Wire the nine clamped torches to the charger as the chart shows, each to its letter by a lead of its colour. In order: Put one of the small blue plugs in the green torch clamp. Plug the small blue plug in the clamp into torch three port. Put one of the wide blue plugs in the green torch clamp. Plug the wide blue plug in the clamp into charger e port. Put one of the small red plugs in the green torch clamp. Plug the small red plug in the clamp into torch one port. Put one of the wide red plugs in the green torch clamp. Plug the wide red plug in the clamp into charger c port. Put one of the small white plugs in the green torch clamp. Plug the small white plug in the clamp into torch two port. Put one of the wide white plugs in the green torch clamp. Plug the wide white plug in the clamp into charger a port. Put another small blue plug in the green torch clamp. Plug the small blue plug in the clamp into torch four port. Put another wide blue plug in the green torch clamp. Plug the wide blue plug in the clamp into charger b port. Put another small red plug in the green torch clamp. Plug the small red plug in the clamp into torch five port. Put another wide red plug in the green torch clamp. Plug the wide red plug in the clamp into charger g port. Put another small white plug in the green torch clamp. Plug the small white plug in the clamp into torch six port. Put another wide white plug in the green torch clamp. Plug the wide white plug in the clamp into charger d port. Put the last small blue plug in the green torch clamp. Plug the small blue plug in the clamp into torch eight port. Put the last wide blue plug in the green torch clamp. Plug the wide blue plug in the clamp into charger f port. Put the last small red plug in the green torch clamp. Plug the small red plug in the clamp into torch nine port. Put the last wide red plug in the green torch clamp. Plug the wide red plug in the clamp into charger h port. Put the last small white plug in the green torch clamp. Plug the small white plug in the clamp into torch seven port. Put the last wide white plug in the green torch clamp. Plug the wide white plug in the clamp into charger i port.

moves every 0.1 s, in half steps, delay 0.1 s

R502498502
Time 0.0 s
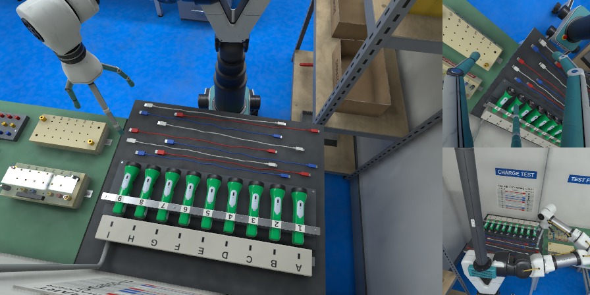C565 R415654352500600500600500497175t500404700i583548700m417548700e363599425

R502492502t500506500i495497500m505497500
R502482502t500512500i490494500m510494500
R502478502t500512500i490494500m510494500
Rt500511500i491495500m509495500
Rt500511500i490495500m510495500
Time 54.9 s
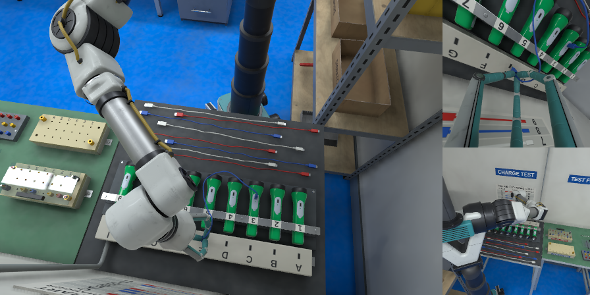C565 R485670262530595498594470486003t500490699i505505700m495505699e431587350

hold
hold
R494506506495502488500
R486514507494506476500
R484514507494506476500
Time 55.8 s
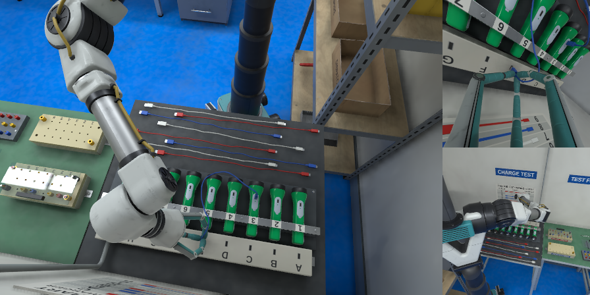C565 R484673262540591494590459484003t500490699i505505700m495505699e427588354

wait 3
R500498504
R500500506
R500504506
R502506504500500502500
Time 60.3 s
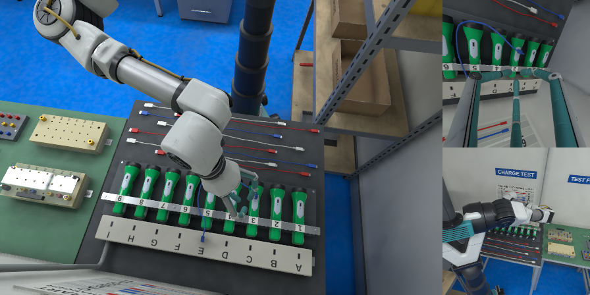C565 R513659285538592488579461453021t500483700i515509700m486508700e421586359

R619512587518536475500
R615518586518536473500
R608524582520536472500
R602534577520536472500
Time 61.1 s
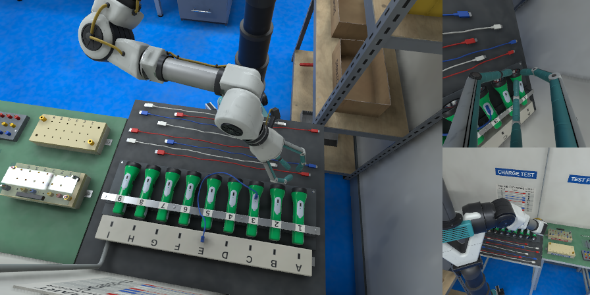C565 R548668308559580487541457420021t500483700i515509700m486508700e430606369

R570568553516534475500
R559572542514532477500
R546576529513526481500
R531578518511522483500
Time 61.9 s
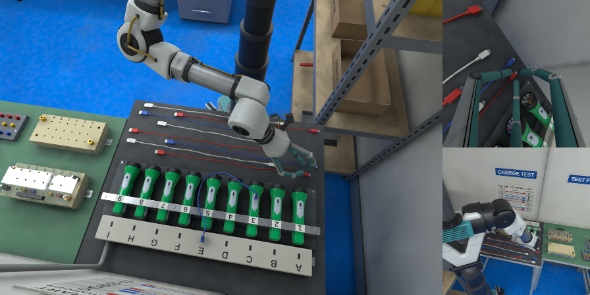C565 R562687317569570480510464407021t500483700i515509700m486508700e442625388

hold
hold
R508510493500496500500
R511524485500492500500
R513530483
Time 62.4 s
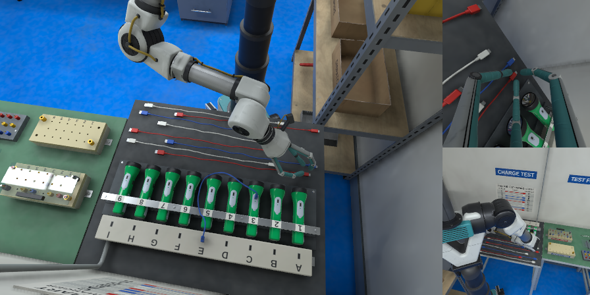C565 R563687317569570480510464407021t500483700i515509700m486508700e442625388

R507528489
R504522498
R500518502
hold
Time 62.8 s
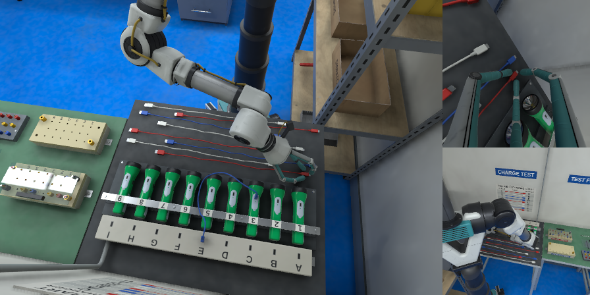C565 R564692314570570483513464407021t500483700i515509700m486508700e444625385

hold
Rt500504501i495497500m504497500
hold
Ri495497500m504497500
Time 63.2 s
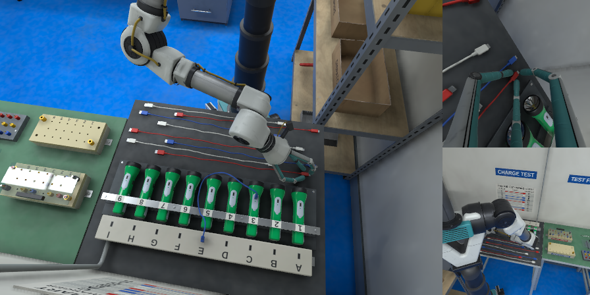C565 R564692315570569483513464407018t500485699i514508700m487509700e444625385

R502508500t500499500i495497500m500499500
Rt500499500i495497500
Ri495497500
Ri499499500m501498500
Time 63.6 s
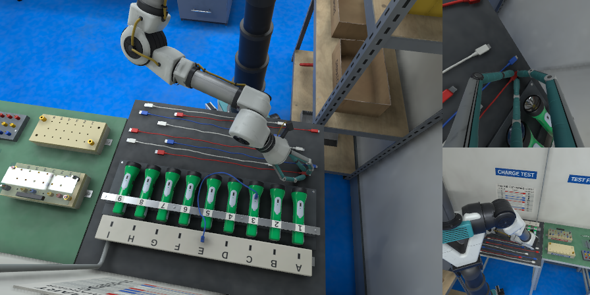C565 R564692315570569483513464407009t500488699i507504700m489508700e445625385

Rt500503499i495497497m506495497
Rt500506498i493496496m509493496
hold
R500502498
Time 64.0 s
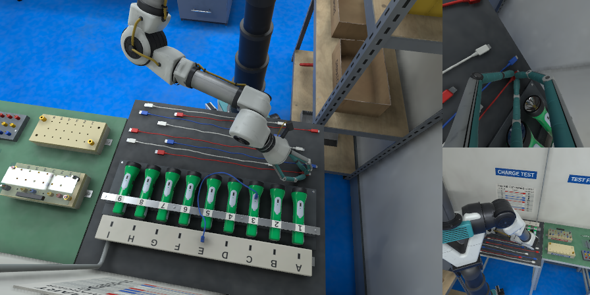C565 R564693315570569483513464407004t500488698i502501698m490507699e445625385

R500492498
R500482500498508502500
R498472502498520500500m507494497
R498466506498534500500t500503499i500500501m504495498
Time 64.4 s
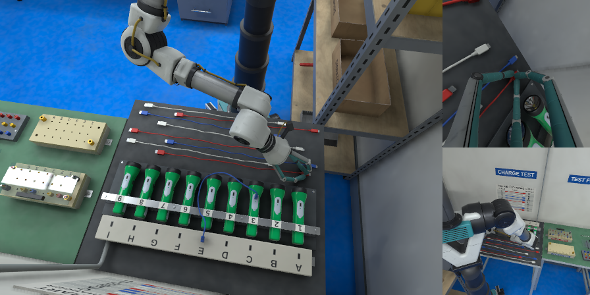C565 R564692314570570482512464407003t500488698i501500697m491507699e445625385

R494468506500544500500
R492474505500550500500
R490482501500554500500t500505499i499499499m505494498
R488486501498554500500i498499499m506494498
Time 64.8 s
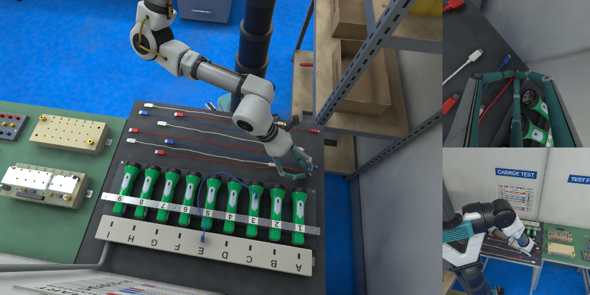C565 R563688314565570469494465407004t500488698i501501698m490507699e449631397

R488488501498556500500t500506498i497498498m507493497e581538612
R486488501498556502500e590532608
R488490501498556502500
R488490501498554500500i498499499
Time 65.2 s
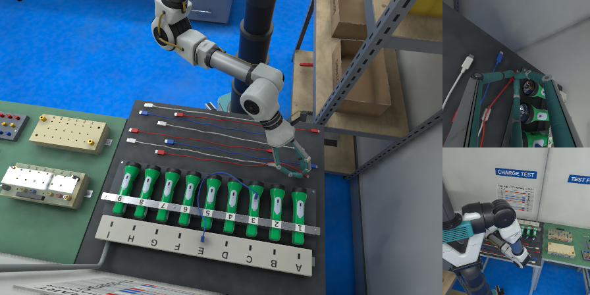C565 R560686312551570450464465414003t500488698i501500697m490507699e465638418

R490492501500554500500
R490494499500554500500
R490498497500556502500
R492502497498556502500m506492497e621490563
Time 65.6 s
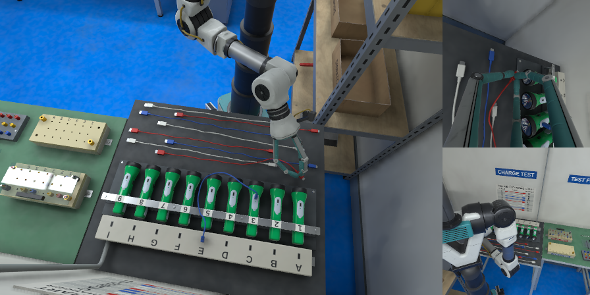C565 R558685311538570439444465425003t500489698i501500697m490507699e478640429

R492504497498554502500e597490539
R492506495498554500500e567494511
R491506493498554500500t500504499i502500501m504494498e543498487
R489506491500554500500e528502468
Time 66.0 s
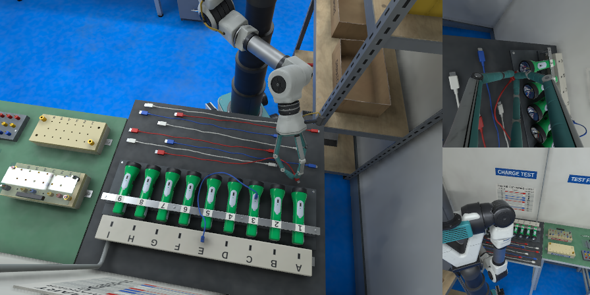C565 R555686310518570431425464444003t500488698i501500697m490506699e494639436

R489504491498554500500e520504452
R489504489498554500500e518506441
R489506489498554500500t500504499i501501500m503495498e523504436
R491504491500546500500e530500448
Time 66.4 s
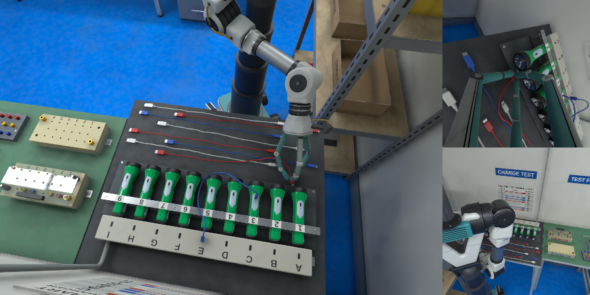C565 R552687308497570429412464468004t500488699i502500698m490506699e498639430

R494502494500530500500i498500499m504495498
hold
hold
hold
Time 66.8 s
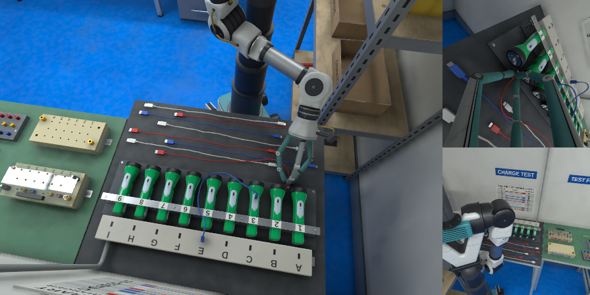C565 R549688307483570430408464486004t500488699i501501697m490507699e501639424

hold
R502506498
R499512492498500500500
R499516490
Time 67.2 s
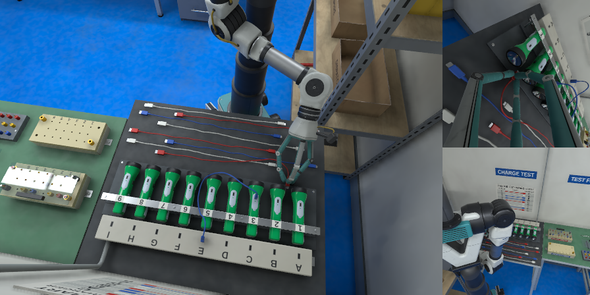C565 R549688306483570431407464487004t500488699i501501697m490507699e502639424

R499516488t500503499m503496499
Rt500501500i500499500m501499500
Rt500499500i501500500m499500500
Rt500498500i502501500m499500500
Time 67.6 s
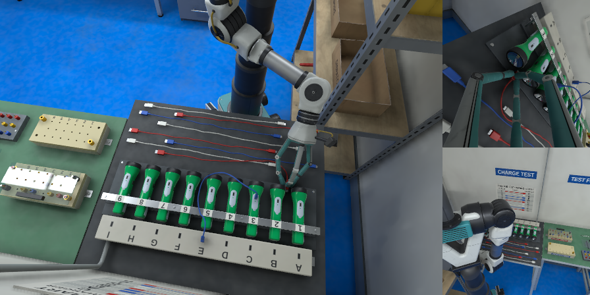C565 R549691305483569430407464487005t500488699i501501697m489507700e501639422

Rt500497500m498500499
Rt500497500i503502500m498501500
Rt500495500i503502500m496501500
Rt500495501m496501500
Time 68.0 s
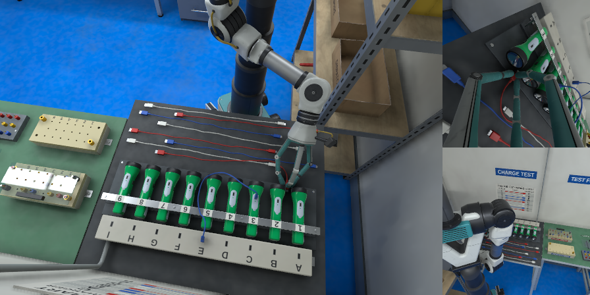C565 R549691304483569430407464487008t500487698i504502697m488508699e501639422

Rt500494501m496501500
hold
Rm497501501
R500494504t500495502
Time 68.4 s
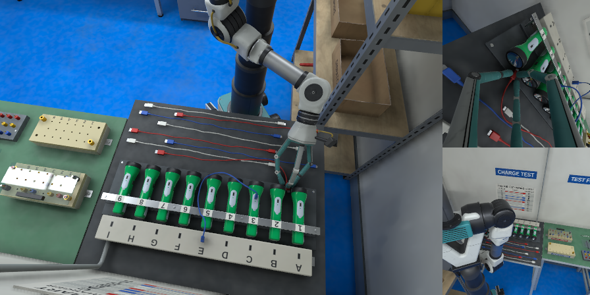C565 R549690304483569430407464487013t500484698i506503697m486509699e501639422

R500488506498498502500t500493502i505503501m496501501
R501490514488496503500t500492502i508505501m495501501
R502498524476492506500t500493501i508505501m499500500
R502504532468488506500t500498500i505503501m502499500
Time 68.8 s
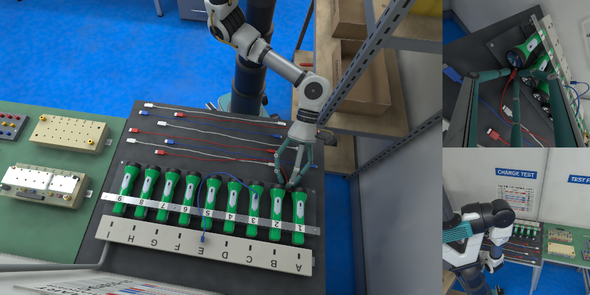C565 R549689305483566427408463487027t500476700i513508698m482510700e499639424

R503508536466486507500t500503500
R504506528474488506500t500506500
hold
hold
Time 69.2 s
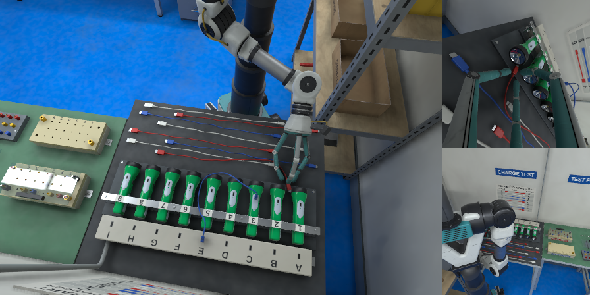C565 R549690309486554417410458488023t500481700i515509699m484509700e492640427

hold
hold
hold
R498502502500490500500t500503499i498499500m503499499
R496504500500480500500t500508498i493496498m508495498
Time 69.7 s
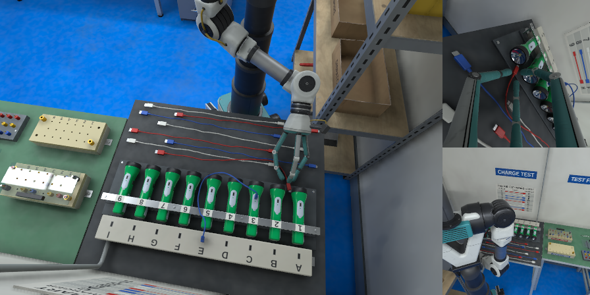C565 R550690309486553416410457487023t500482700i515509699m484509699e492640427

R494508498500472500500t500502500i499499500m502499500
R494508498500472498500t500505499i495497499m505497499
R496512498500478498500t500497501i503501501m497502501
R498516498i502501501
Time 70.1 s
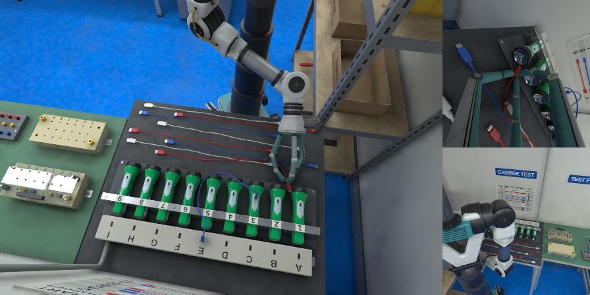C565 R550691309498553415413458476011t500488699i510506698m490506698e484640427

Rt500497501
hold
hold
Rt500501501i498499500m500498501
Rt500503501i496498501m502497501
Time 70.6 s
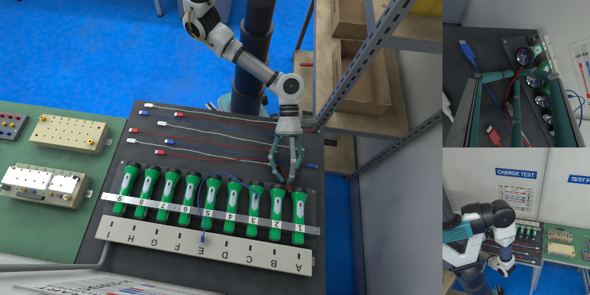C565 R550693309502553415414458472015t500487699i513507699m488509699e481640426

Rt500504500i496498500m503496500
Rt500505500i495497500m504496500
Rt500505500i499499499m504496500
Rt500504500
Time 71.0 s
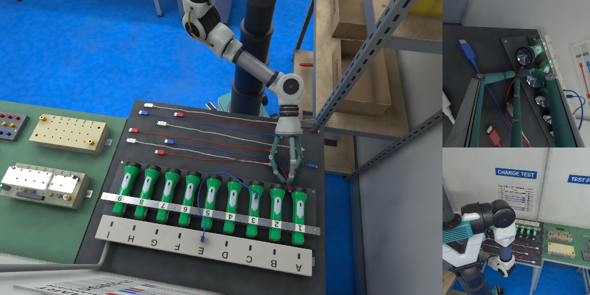C565 R550693308502553415414458472006t500492699i510505700m492506699e481640426

Rt500501500i498499500m500498500
Rt500505498i492496497m505495497
Rt500509496i486493495m511492495
Rt500511496i484491494m513491494
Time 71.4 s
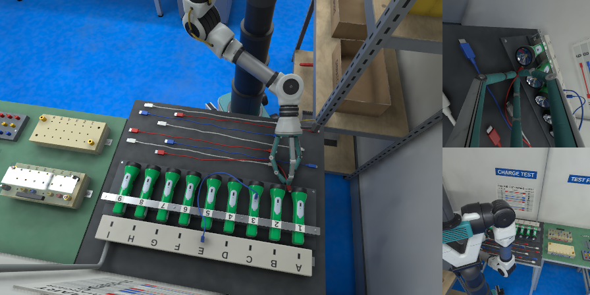C565 R550693308501553415414458472004t500494700i510505700m494505699e481640426

R500500502t500510496
R501496508
R503490514e492500505
R503482520
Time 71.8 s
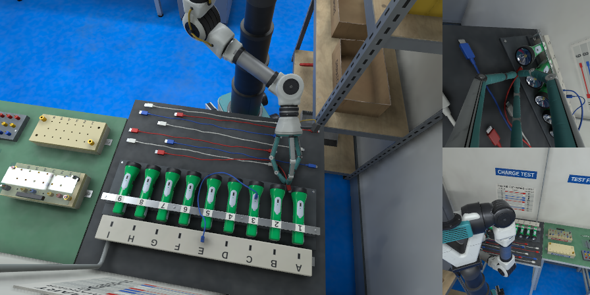C565 R550693309501553415414458472003t500494699i509505700m494505699e481640426

R504476524t500508497i488493495m510492495
R506472526t500507497i491495496m508494496
R506470528i492495497
Rt500507498
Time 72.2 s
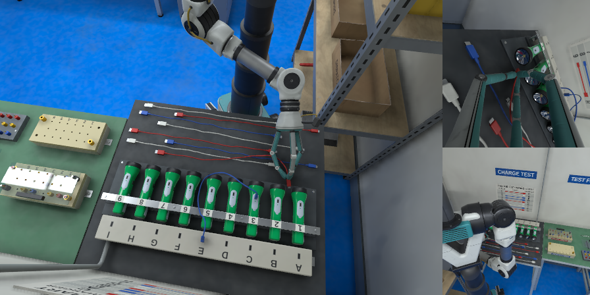C565 R550690312501553415414458472001t500495699i506504699m494505699e480640428

R503484512
hold
hold
hold
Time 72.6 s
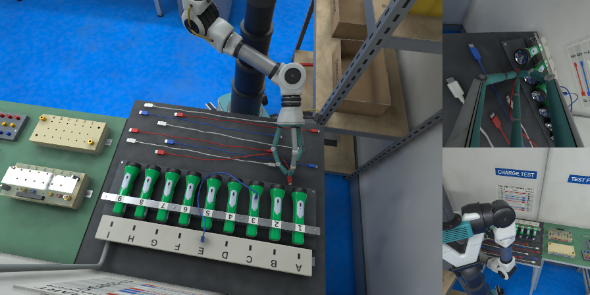C565 R550687314501553415414458472001t500494699i507503699m494505699e480640430

R506472530504492506500
R510446553511484513500
R513424563519476519500e484494531
R514416553524472522500e489498513
R514418529526468524500t500508497i490495496m510493496
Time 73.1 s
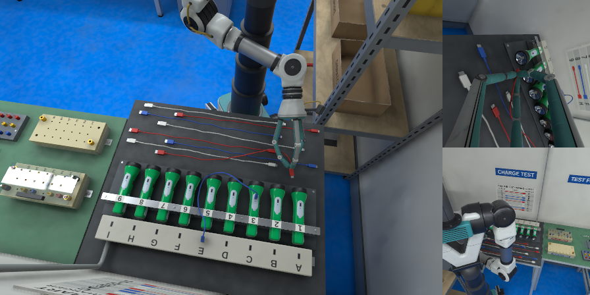C565 R552682319504557418418455465001t500494699i507503699m494505699e479639434

R513422509528466524500t500509496i489494495m511492495
R511430489530464526500t500510496i488493495m513491494
R512436473530464526500
R511446457530464526500e534506393
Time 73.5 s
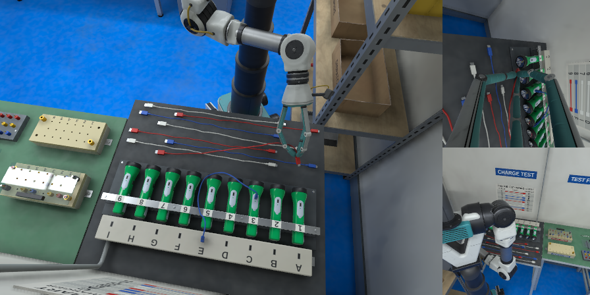C565 R554670323509569428431452445001t500495699i506503699m494505699e479640430

R510452449530464526500e539502379
R510456443530462526500t500508497i490495496m511492495
R508458441530462526500t500507498i491496497m509493496
R507460439528462526500t500508497i490495496m511492495
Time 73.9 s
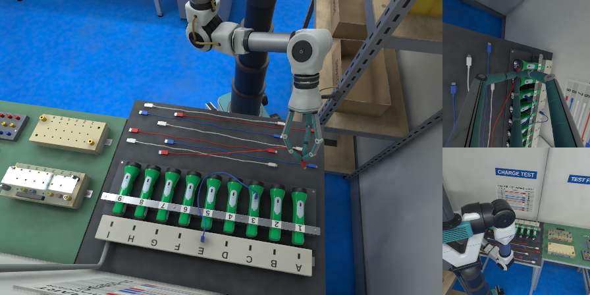C565 R555664316511581442451454426001t500495699i506503699m494505699e485641413

R505466439528462526500t500507497i492496497m509494496
R503476440524462526500t500508497i491495497m510493496
R499488438522462526500t500507497i492496497m509494496
R497500438520460527500t500507498
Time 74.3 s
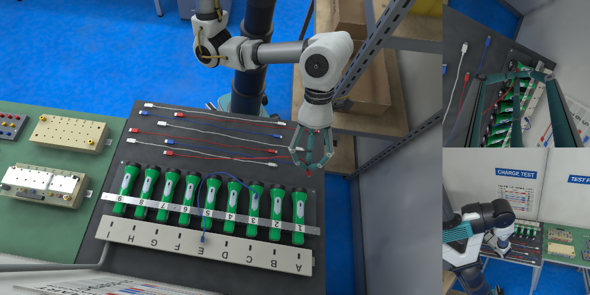C565 R556659307510590457473461412001t500494699i506503699m494505699e491637394

R495508438518458527500
R494512440518458527500
R494516442516458527500
R496518444518462527500
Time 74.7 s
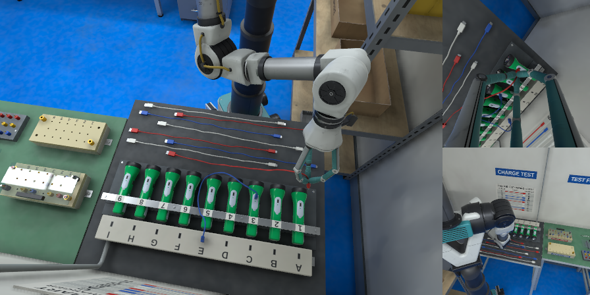C565 R555661298504595469499469405001t500494699i506503699m494505699e493632378

R498522448522464526500
R503526456528470526500
R505528462534474526500
R510530469538480525500
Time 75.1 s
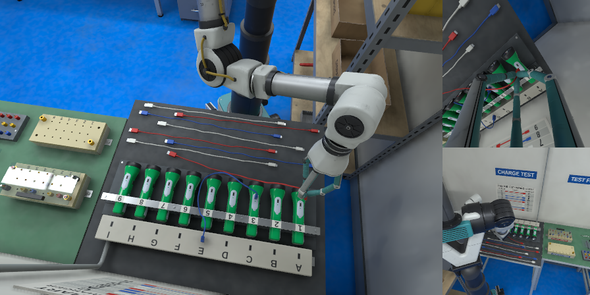C565 R554665290495598480522481404001t500494699i506503699m494505699e497625366

R510530473538484525500
R509522483527488518500
Rt500509497i490494496m511492495
Rt500507497i491495497m509493496
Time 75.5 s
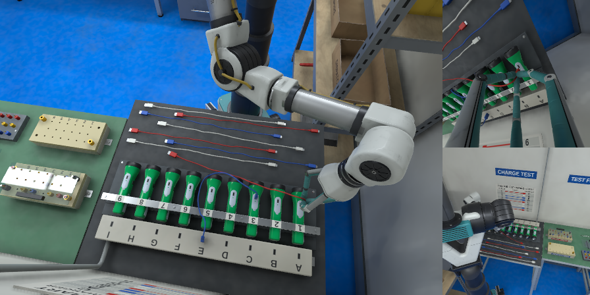C565 R554670287483599499533504406001t500494699i506503699m494505699e507614355

Ri492496497
R500496502500500500500
hold
hold
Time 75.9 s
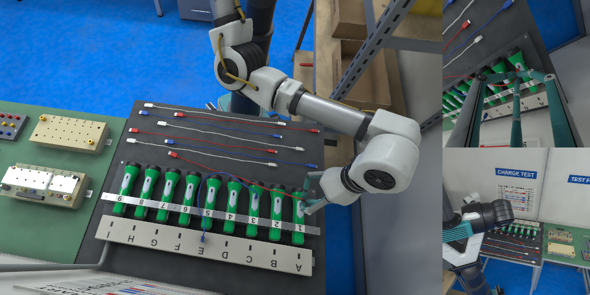C565 R554671286482598501534507406001t500494699i506503699m494505699e508613354

R506504506498500506500
R509512509497498510500
R511512509497498510500
hold
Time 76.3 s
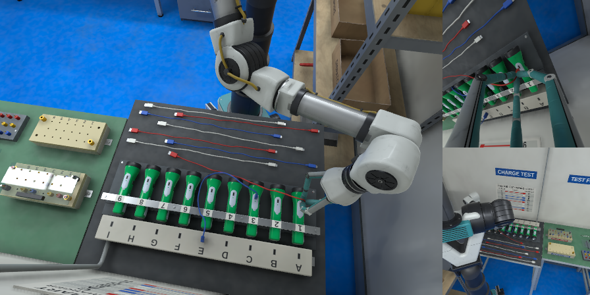C565 R554671287480598501534508406001t500494699i506503699m494505699e509612354

hold
hold
hold
R500500504
R498502502
